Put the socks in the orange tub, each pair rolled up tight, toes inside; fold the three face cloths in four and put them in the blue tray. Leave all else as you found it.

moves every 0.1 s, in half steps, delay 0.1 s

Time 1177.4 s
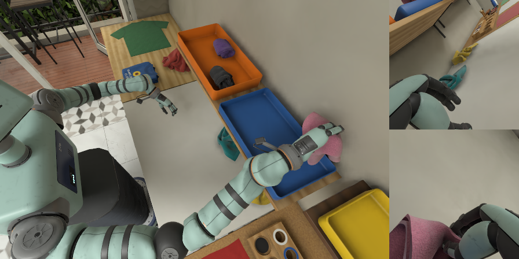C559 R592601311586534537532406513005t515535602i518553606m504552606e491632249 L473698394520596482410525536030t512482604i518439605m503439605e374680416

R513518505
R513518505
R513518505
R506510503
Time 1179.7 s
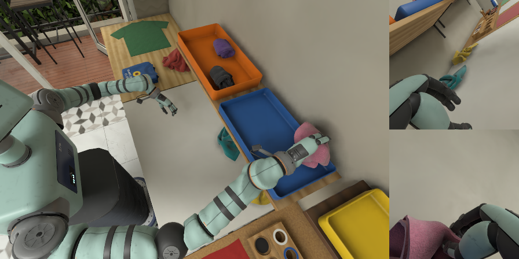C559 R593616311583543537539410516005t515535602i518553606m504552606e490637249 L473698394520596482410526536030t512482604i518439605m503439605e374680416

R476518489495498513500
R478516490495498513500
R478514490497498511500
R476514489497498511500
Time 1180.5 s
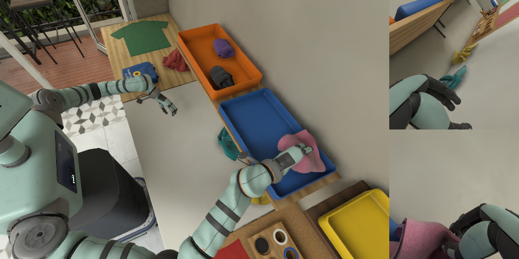C559 R584625307573558535554419523006t515534603i518553606m504552606e489634234 L473698394520596482410526536030t512482604i518439605m503439605e374680416

R497498500501500501500
hold
hold
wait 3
R487500495497498506500
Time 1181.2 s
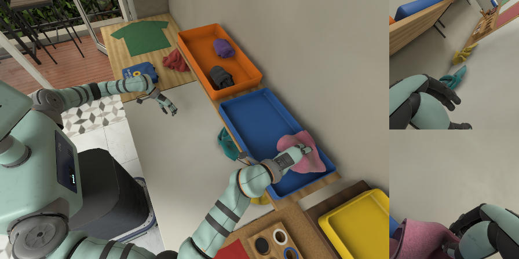C559 R584625307573559535554419522006t515534603i518553606m504552606e489634234 L473698394520596482410526536030t512482604i518439605m503439605e374680416

R479504492494498514500
R475506490492500518500
R472508490492498518500
R473508492494498517500
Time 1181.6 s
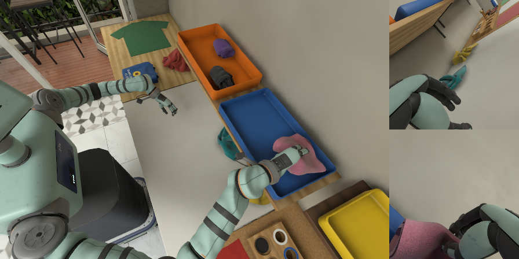C559 R580627306567566534561425526006t515533603i518552605m504552606e488630230 L473698394520596482410526536030t512482604i518439605m503439605e374680416

R476508492495498518500
R480510493493498520500
R485510495492498518500
R486512494492500518500
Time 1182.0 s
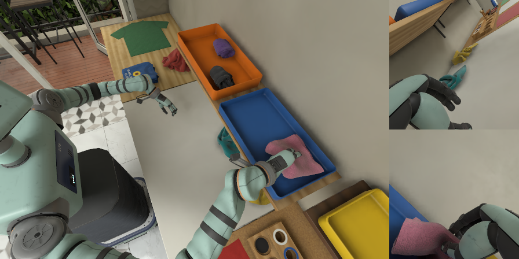C559 R575630304557576531570435530006t515533603i518552605m504551605e487626227 L473698394520596482410525536030t512482604i518439605m503439605e374680416

R486510494493500520500t500517493
R487512495493498520500
R490512495492498518500m500492497
R494512497494500517500
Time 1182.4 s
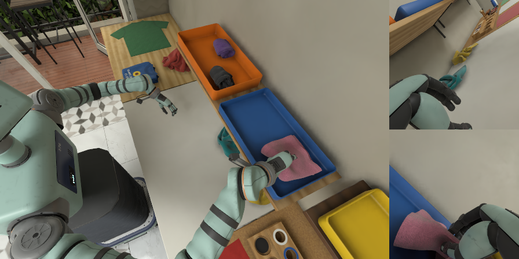C559 R573633303546585527578447534006t515532603i518552605m504551605e487623227 L473698394520596482410526536030t512482604i518439605m503439605e374680416

R499512499494500517500i499485495
R500512500494500514500
R500512500494500514500
R500514500494500514500t501519492
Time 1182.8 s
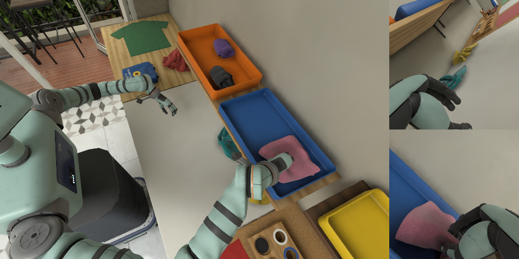C559 R572637303535591523584459536006t515531604i519550605m504550605e488622230 L473698394520596482410525536030t512482604i518439605m503439605e374680416

R500512500492500512500i498486494m500492497
hold
R500504500500500503500
Re501498504
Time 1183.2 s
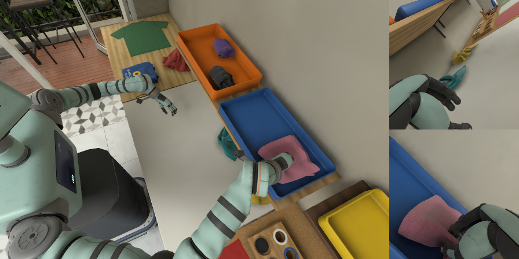C559 R572639303527594519587467538006t514531604i518550605m504550605e489621234 L473698394520596482410526536030t512482604i518439605m503439605e374680416

Rm500493497
hold
hold
R506504500
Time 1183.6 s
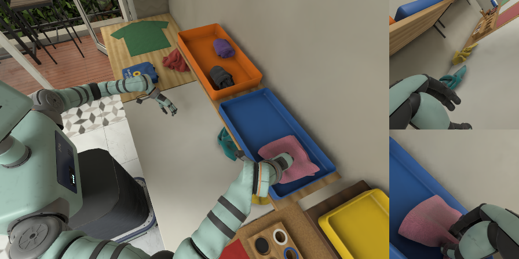C559 R572639303527594520587467538006t514531604i518550605m504549605e489620234 L473698394520596482410526536030t512482604i518439605m503439605e374680416

R513502499499502501500
R517502501
R517502501
R510502499
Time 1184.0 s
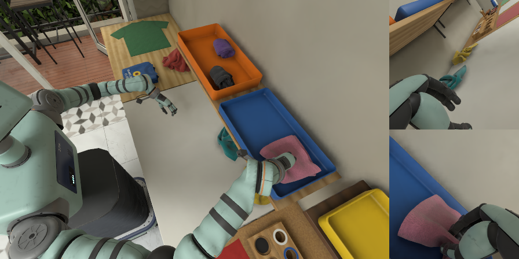C559 R575639304527595519587468537006t514531604i517550605m504549604e489620237 L473698394520596482410526536030t512482604i518439605m503439605e374680416

hold
hold
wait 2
R499502499
R496500496t501516494i500489496m500495499
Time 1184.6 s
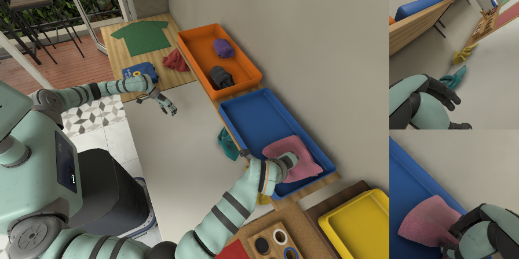C559 R576639304527595519587468537006t514531604i517550605m504549604e489621239 L473698394520596482410526536030t512482604i518439605m503439605e374680416

R495500494t500505498i500496498m500501500
R493500495t499497500i500501499m500503500
R495498494t499491500i500506500m500507500
R495498494t498495500i500503500m500504501
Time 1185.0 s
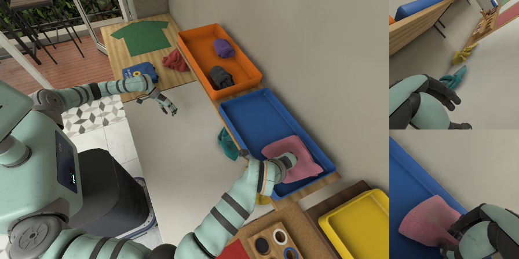C559 R575639303527595519587468537011t514528604i518551605m504552604e489620237 L473698394520596482410526536030t512482604i518439605m503439605e374680416

R493498495t499491500i500508500m500508501
R492496497t499496500i500504500
R492496497t500494500i500506500m500509500
R492496497t500498500i500502500
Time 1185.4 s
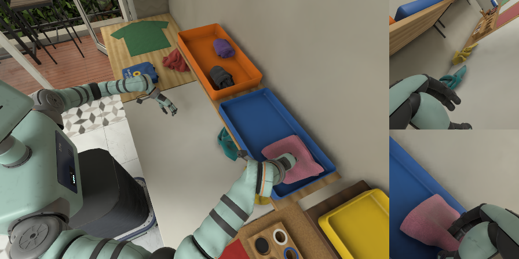C559 R574639303527595519587468537026t512520604i518558605m504559605e489620236 L473698394520596482410526536030t512482604i518439605m503439605e374680416

R493494495501500501500t500496500i500505500m500508500
R493492495500500503500i500503500
R494486497498500504500t500496500i500504500m500506500
R496478498497500506500t501496500i500503500m500501500
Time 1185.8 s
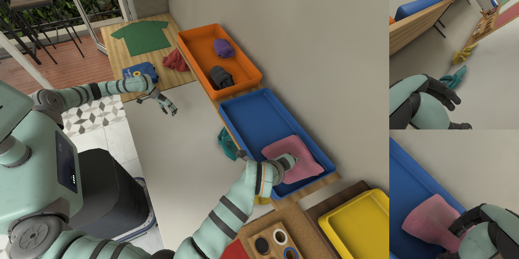C559 R573638302525595518588470537036t512516604i518563605m504567605e489620235 L473698394520596482410525536030t512482604i518439605m503439605e374680416

R494474500497500506500i500503500m500499500
R493472501498500504500
R492466497500500500500t500499500m500498500
R490456495503500494500
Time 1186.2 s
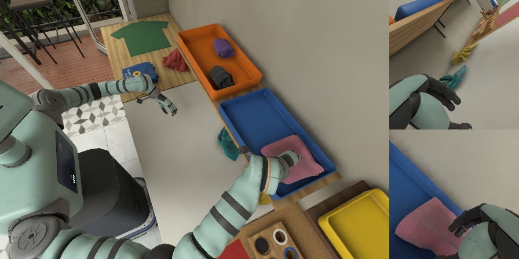C559 R572633302522596517589473538041t513513604i518566605m504567605e489617237 L473698394520596482410526536030t512482604i518439605m503439605e374680416

R489452494505500490500
R487456495505500490500
R492472497
R496488498
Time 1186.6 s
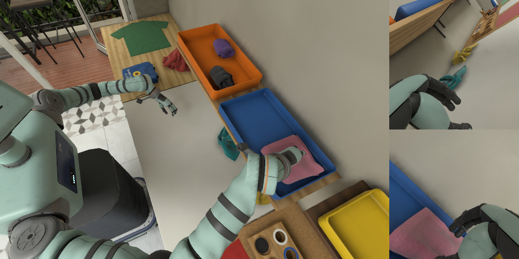C559 R570624301527594520587467537040t513513604i518566605m504566605e488614235 L473698394520596482410526536030t512482604i518439605m503439605e374680416

hold
hold
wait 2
R496496498
R496496498
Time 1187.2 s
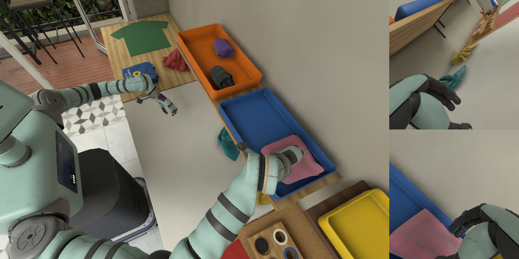C559 R571624301527594520587467537040t513513604i518566605m504566605e488614235 L473698394520596482410526536030t512482604i518439605m503439605e374680416

R496496498
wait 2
R459494488497498497500t500502500i500499500
R422492477493494495500t500507500i500496500m500498500e481486428
R408492470492492494500t500501500i500499500m500500501
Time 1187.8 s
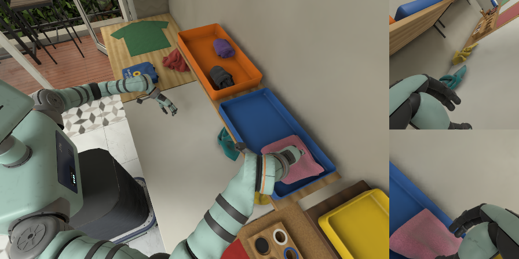C559 R567623301528594519586466538040t513513604i518566605m504566605e487613231 L473698394520596482410525536030t512482604i518439605m503439605e374680416

R409496472493492495500t500507499i500496500m500498500
R414516483490490498500t500499500i500499500m500498500
R422540495490486501500t500503500i500498500m500498500
R426550499490484501500t500498500i500500501m500498500
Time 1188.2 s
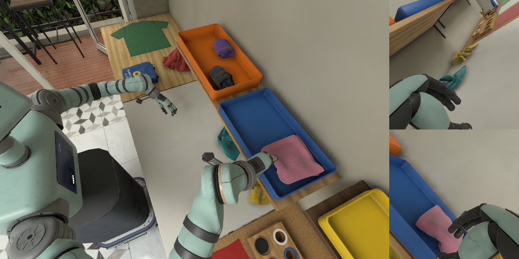C559 R548624296532594515582465545032t513518604i518562605m504564605e480611216 L473698394520596482410526536030t512482604i518439605m503439605e374680416

R428546498490486501500t500498500
R452526498494490503500
R482508498i500500499
Ri500500499
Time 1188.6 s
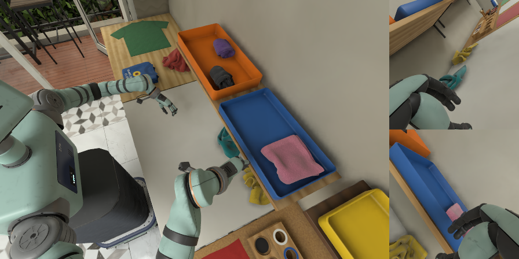C559 R535633295530595512578468555033t513516604i518562606m504563605e477612209 L473698394520596482410526536030t512482604i518439605m503439605e374680416

hold
hold
hold
R496498498
